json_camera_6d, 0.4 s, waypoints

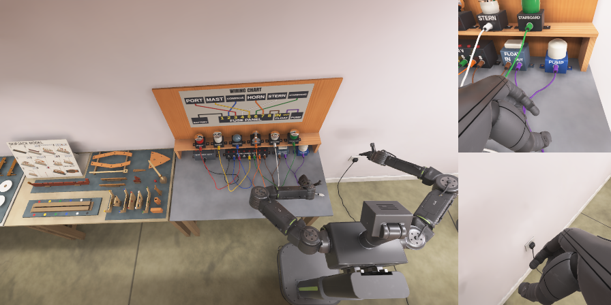R 833 9 1502, -43 3 90, 89 -17 43, 12, tips 12 22 105, 13 57 105, 6 37 62, -8 33 55, -18 33 50. L 498 176 1503, 58 20 79, 49 68 -54, 15, tips 12 -20 104, 13 -58 105, 6 -37 62, -9 -34 55, -18 -33 50. Base. Camera 1538, -6 -50 -87
{"right": {"position": [0.833, 0.009, 1.502], "rotation": [-0.164, -0.986, -0.042, 0.888, -0.166, 0.428], "gripper": 0.012, "thumb": [0.012, 0.022, 0.105], "index": [0.013, 0.057, 0.105], "middle": [0.006, 0.037, 0.062], "ring": [-0.008, 0.033, 0.055], "little": [-0.018, 0.033, 0.050]}, "left": {"position": [0.498, 0.176, 1.503], "rotation": [0.645, -0.703, -0.299, 0.494, 0.683, -0.539], "gripper": 0.015, "thumb": [0.012, -0.020, 0.104], "index": [0.013, -0.058, 0.105], "middle": [0.006, -0.037, 0.062], "ring": [-0.009, -0.034, 0.055], "little": [-0.018, -0.033, 0.050]}, "base": [0.000, 0.000, 0.000]}

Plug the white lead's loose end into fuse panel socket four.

{"right": {"position": [0.834, 0.009, 1.502], "rotation": [-0.164, -0.986, -0.043, 0.888, -0.167, 0.428], "gripper": 0.012, "thumb": [0.012, 0.022, 0.105], "index": [0.013, 0.056, 0.105], "middle": [0.006, 0.037, 0.062], "ring": [-0.008, 0.033, 0.055], "little": [-0.018, 0.033, 0.050]}, "left": {"position": [0.580, 0.282, 1.499], "rotation": [0.756, -0.481, -0.444, 0.239, 0.834, -0.497], "gripper": 0.015, "thumb": [0.013, -0.020, 0.104], "index": [0.013, -0.058, 0.105], "middle": [0.006, -0.037, 0.062], "ring": [-0.009, -0.034, 0.055], "little": [-0.018, -0.033, 0.051]}, "base": [0.000, 0.000, 0.000]}
